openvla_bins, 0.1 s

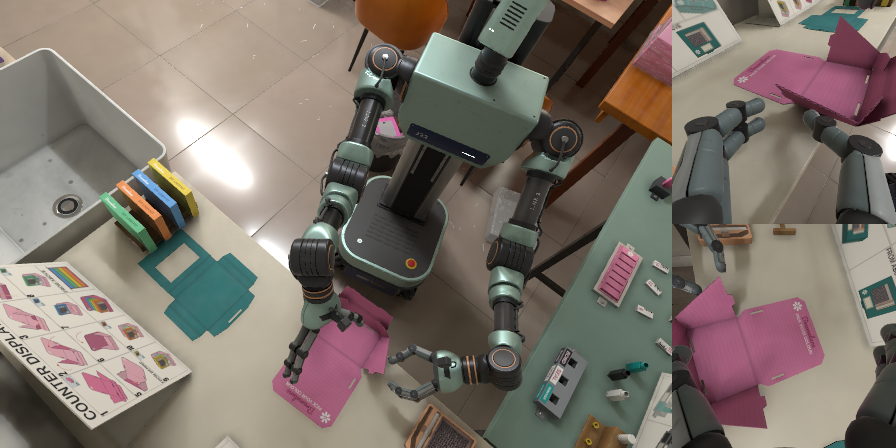R -17 267 881, 11 88 46, -72 39 -57, 126, tips 0 -99 129, 12 97 132, -12 97 132. L 136 340 958, -95 14 27, 5 -81 59, 40, tips 0 29 146, 12 -28 147, -12 -28 147. Base. Camera 1039, 12 -45 -89

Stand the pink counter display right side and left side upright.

125 127 129 133 145 142 255 128 129 129 128 128 128 128 128 128 128 128 128 128 128 128 81 128 128 128 128 128 128 128 128 128 128 128 128
